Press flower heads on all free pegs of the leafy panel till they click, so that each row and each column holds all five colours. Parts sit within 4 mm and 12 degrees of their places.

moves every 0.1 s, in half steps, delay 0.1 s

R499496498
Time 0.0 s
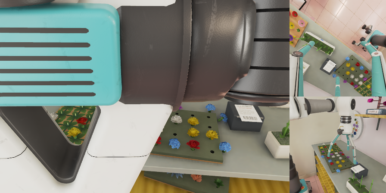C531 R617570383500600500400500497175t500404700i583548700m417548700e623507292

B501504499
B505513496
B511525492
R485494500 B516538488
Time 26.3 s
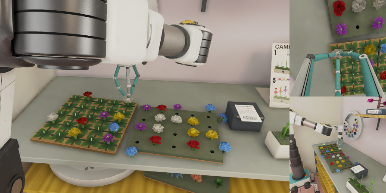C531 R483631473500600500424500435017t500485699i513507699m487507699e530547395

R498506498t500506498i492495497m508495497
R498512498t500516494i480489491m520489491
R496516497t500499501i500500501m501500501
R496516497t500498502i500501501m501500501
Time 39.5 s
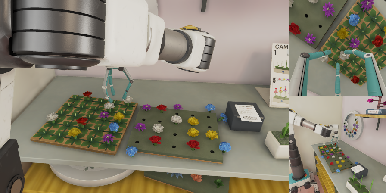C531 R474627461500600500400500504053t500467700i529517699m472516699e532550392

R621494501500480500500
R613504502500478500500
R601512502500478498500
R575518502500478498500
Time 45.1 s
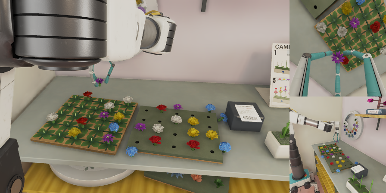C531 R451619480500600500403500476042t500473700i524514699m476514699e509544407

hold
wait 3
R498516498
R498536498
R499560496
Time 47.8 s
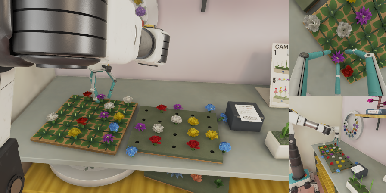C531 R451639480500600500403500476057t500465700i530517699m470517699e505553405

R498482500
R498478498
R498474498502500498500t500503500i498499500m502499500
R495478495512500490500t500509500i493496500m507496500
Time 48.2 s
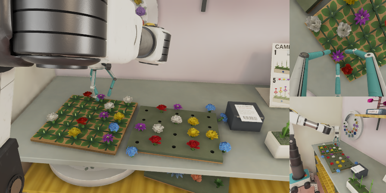C531 R451636480500600500403500476057t500465700i530517699m470517699e505552406

R491486494523500483500t500512500i490494500m510494500
R491492494521500485500t500512500i490494500m510494500
Rt500512500i490494500m510494500
Rt500505500i490494500m509494500
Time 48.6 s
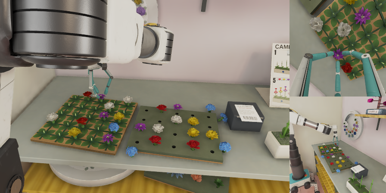C531 R451634480507599511403510477031t500479700i519511699m481511699e508551405

R498496500t500505500i496498500m504498500
Rt500504500i496498500m503498500
R496496497t500508498i493496498m507496498
R496500497t500502500i498499500m502499500
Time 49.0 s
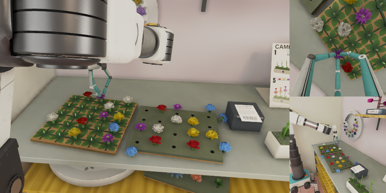C531 R451634480508599511403510477014t500487700i512507699m488507699e508551405

R496502497
R498504498
R498506498t500499500
R498510498
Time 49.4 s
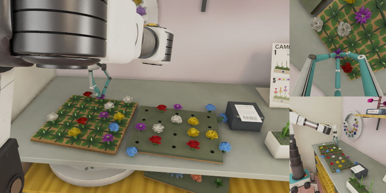C531 R451635480508599511403510477011t500488700i510506699m490506699e507552405

R498512498
R498514498
R498514498
R498514498500500500500t500499501
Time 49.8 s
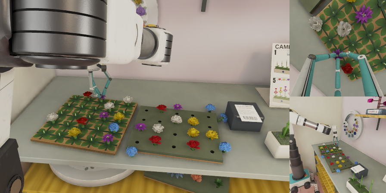C531 R451636480508599512403510477011t500488699i511506699m490506699e507552405

hold
Rm499501501
Rt500499501
hold
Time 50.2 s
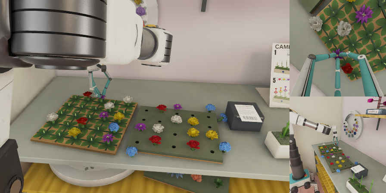C531 R451636480508599512403511477011t500488699i511506699m490506699e507552405

Ri501501501
R501516496
R501520496i501502501
hold
R500522498t500498502m498502501
Ri501502502
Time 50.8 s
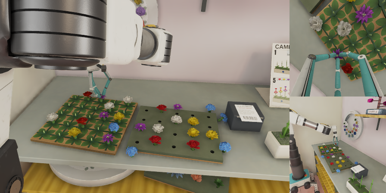C531 R451636480508599513403511477011t500488699i511506699m490506699e507553405

hold
hold
hold
R501512496
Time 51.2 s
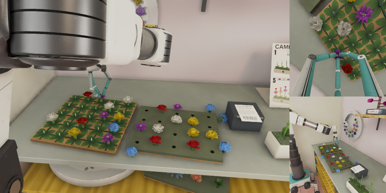C531 R451635480508599512403511477011t500488700i511506699m489506700e506553405

R501500496
R500490498t500497501
R498484498
R498484498i501502500m500499499
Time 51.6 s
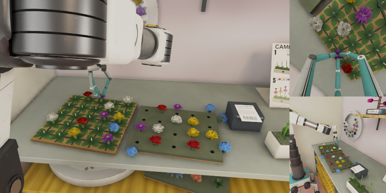C531 R451635480508599512403510477014t500487700i511507701m488507700e507552405

R499488496t500500499i500500499m501499499
Rt500502499i500499499
R498496498
Ri500499500
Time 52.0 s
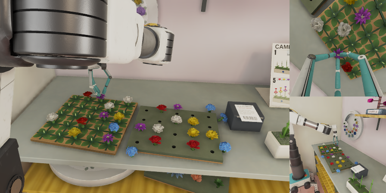C531 R451633480508599512403510477013t500487700i511507700m489506699e508552405

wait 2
R498506498
R498514498
R498518498
R498516500
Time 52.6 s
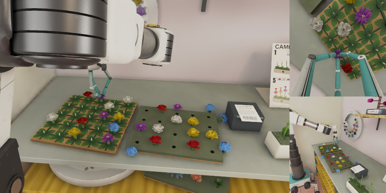C531 R451635480508599512403510477013t500487700i511506700m489506699e508552405

R496514497
R496514497
R496516497
Rt500502500i499500500m500500501
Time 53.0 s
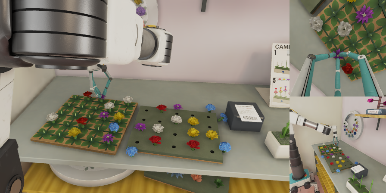C531 R451636480508599512403511477013t500486699i511506700m489506699e507553405

hold
hold
R500502500486500510500t500495500i505504500m494504501
R506486501475498516500t500488500i512508500m487508501
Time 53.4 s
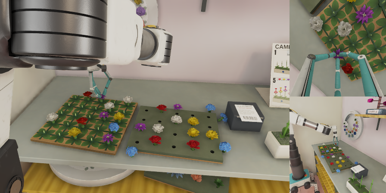C531 R451636480508599512403511477013t500486700i511506700m489506699e507553405

R521464495475498514500t500481500i516509500m480512501e513470508
R540444488t500481500i513507500m480512500
R571444475t500491500m492505499
R594458467t500499500m500500499
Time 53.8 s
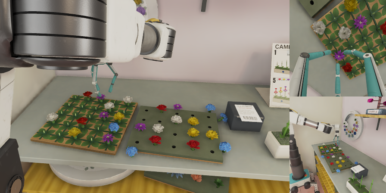C531 R457629478501600500403501475058t500464699i528516700m467519700e512548405

R611478465
R615490464m503498500
R617496464
R615496464e580486444
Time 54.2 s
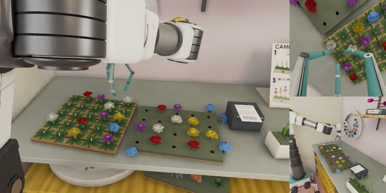C531 R475626473500600500403500476055t500466699i529517700m471517699e525547398

R615498464e576484443
R615498464e570484442
R615498464e566486440
R615498464e560486439
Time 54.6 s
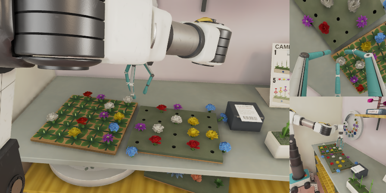C531 R496626467500600500403500476054t500466699i529517700m471517699e539544388

R607502465500500500500e554486444
R596504469
R575510476
R553514482
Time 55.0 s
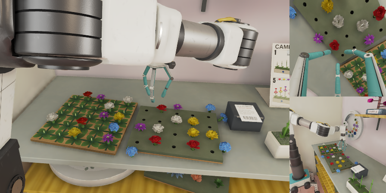C531 R517627461500600500403500476054t500466699i529517700m471517699e551541376

R530514489
R513510494
hold
hold
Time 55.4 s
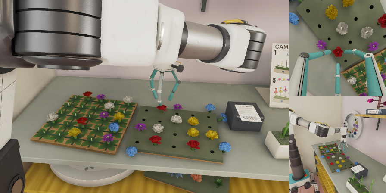C531 R521630459500600500403500476054t500466700i529517700m471517699e552541374

hold
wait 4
R498508500
R500520500
R500532498
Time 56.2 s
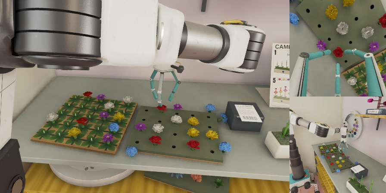C531 R521631460500600500403500476054t500466699i529517700m471517699e552542374

R500536498
R498540498
R498540500t500503500i497498500m502499500
R496532499t500505500i495497500m504498500
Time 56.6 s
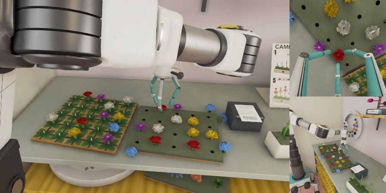C531 R522638460500600500403500476054t500466700i529517700m471517699e551544374

R498522498t500505500m504498500
Rt500501500i498499500m501499500
Rt500502500i498499500m502499500
Ri499500500
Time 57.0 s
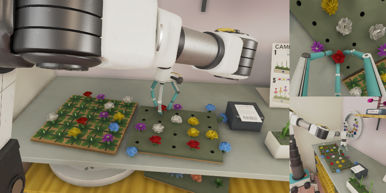C531 R522642460500600500403500476043t500472699i524514700m475514699e550547374

Ri498499500
Rt500502500m501499500
Ri498499500m501499500
Rm502499500
Rt500503500i498499500m503498500
Rt500502500m501499500
Rm501499500
Rt500501500i498498500m501499500
Ri500499500m501500500
hold
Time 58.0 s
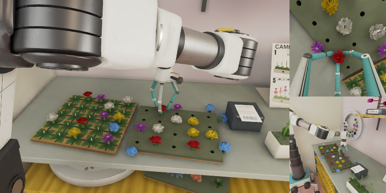C531 R522642460500600500403500476033t500477699i519511700m480511699e550547374

Ri501501500
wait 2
R498490498
R498480498
R498458500
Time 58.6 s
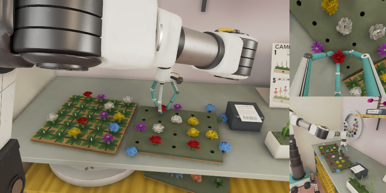C531 R522642460500600500403500476034t500477699i520512700m480512699e550547374

R494436499500502500500
R482410497500508500500
R464396494500514500500e509462506
R432406495500518500500
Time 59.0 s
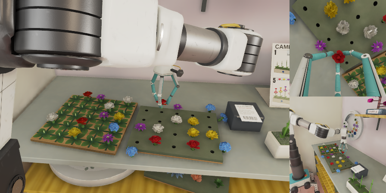C531 R520630460500600501402500478034t500477699i520512700m480512699e552541374

R404430493498520500500
R380462491498520500500
R372480492500522500500
R376492490500522500500
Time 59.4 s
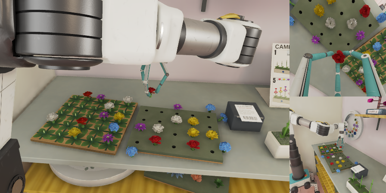C531 R506618459500600500401500489034t500477699i520512700m480512699e550540378

R386496492500522500500
R410498494500520500500e466510533
R432498495500520502500
R458498495500518502500
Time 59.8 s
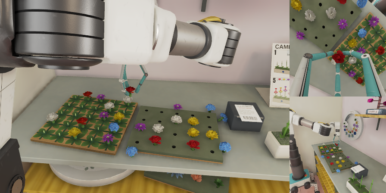C531 R486618458501600500400501502034t500477699i520512700m480512699e542543385

R474498496500514502500
R488498498500508500500
hold
hold
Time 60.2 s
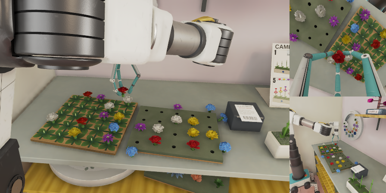C531 R480618457500600500401500512034t500477699i520512700m480512699e540544387

hold
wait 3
R498516498
R498536498
R498560498
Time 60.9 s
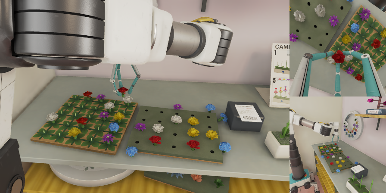C531 R480620457500600500401500512034t500477699i520512700m480512699e540544387

R496572497
R498572498
R498562498
R498544498
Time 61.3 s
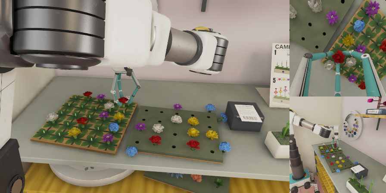C531 R480632457500600500401500512034t500477699i520512700m480512699e538549387

R498528498
hold
hold
R498498498
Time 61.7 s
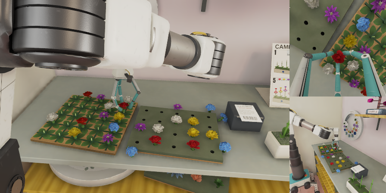C531 R480637457500600500401500512034t500477699i520512700m480512699e537552386

hold
R498498498
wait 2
R498500498t500494500i505503500m495503500
R498502498t500489500i509505500m490505500
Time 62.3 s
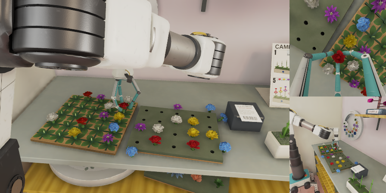C531 R480637457500600500401500512034t500477699i520512700m480512699e537552386

Rt500490500
Ri505503500
hold
hold
R496496499
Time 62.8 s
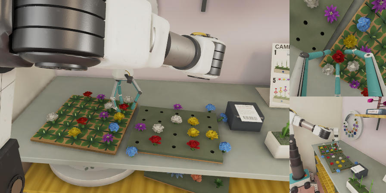C531 R480638457500600500401500512056t500466699i530517700m470517699e537552386

R496494499
R498492500
R498492498
R498486498
R498482498
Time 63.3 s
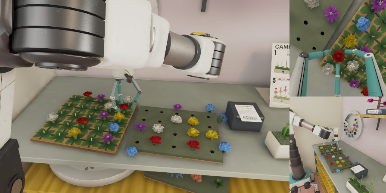C531 R480637457500600500401500512056t500466699i530517700m470517699e537552386

R498474500
R498474498t500503500i497498500m502499500
R496478497t500508500i492496500m507496500
R492486497t500512500i489494500m510495500
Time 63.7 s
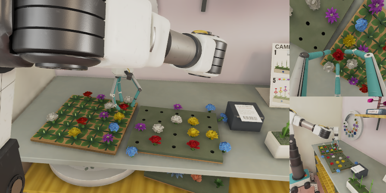C531 R480634457500600500401500512055t500466699i529517700m470517699e538551386

R492490497t500512500i489494500m510495500
Rt500512500i489494500m510495500
R498494498t500505500i495497500m510494500
Rt500505500i495497500m504498500
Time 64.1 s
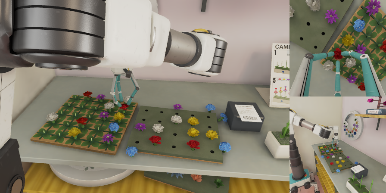C531 R479632457500600500401500512026t500482699i516509700m482511699e537550386

R498498498t500503500m504498500
R498502498t500506498i492495497m506496498
R498506498t500501500i499499500m501499500
R498508498m500500501
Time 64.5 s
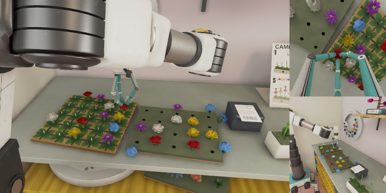C531 R480632457500600500401500512011t500488699i510506699m490506699e538550386

R498508500t500499501
R498512498m498501501
R498516498m497502502
R499516496
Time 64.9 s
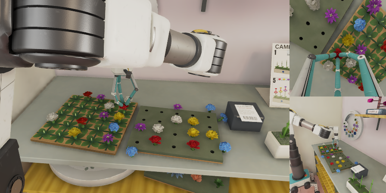C531 R479633458500600501401500512010t500488699i511506699m491505698e537551386

R501516496
R501516496
Ri500502501m496504503
Rm495504503
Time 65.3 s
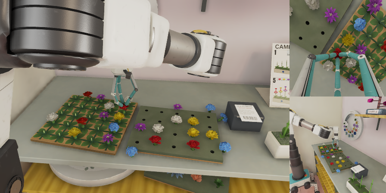C531 R479633458500600501401500512010t500488699i511505699m492504698e537551386

Rm494504504
Rt500497500i503504501m491506504
R501504494t500491500i509508501m484510504
R502490490t500486500i515511500m477515503
R510472477498494500500t500484500i516509500m469519503e524480488
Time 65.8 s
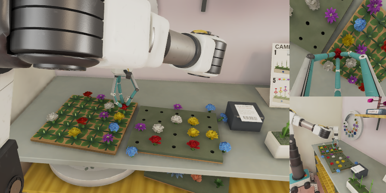C531 R480633457500600500401500512034t500479699i519513700m479513701e538551386

R520454461500486500500t500488500i510505500m488507499
R536456437500480500500t500493500m500499499
R548468418500478500500i501500500m506495499
R553484409500480500500
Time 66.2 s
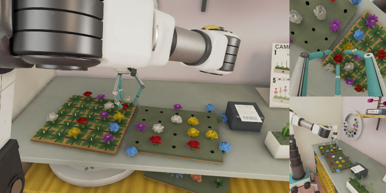C531 R484627450500600500400500503057t500467699i529517700m467519700e543547382

R554496405500480500500
R551506411498480500500m501500500
R545516420498478500500
R534522441498478500500
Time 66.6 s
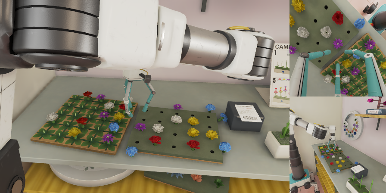C531 R494627434500600501400500491055t500466699i529517700m470517700e555544368

R520526461498480500500
R509520479500482500500
R502516490500486500500
hold
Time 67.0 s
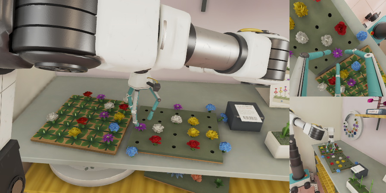C531 R498632427500600500403500477055t500466699i529517700m470517700e559543360

R498500500500496498500
R498498500
hold
R498498498500500500500
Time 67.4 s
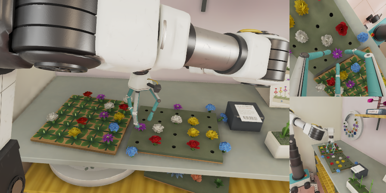C531 R498632427500600500403500476055t500466699i529517700m470517700e559543360

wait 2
R498508500
R498518502
R496530501
R496534501
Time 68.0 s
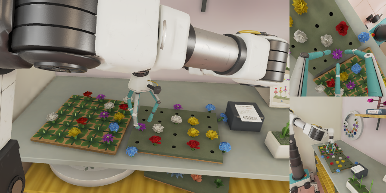C531 R498634427500600500403500476055t500466699i529517700m470517700e559544360

R496536499
R498532498t500503500i498498500m503498500
R498524498t500501500
R498516498t500502500m502499500
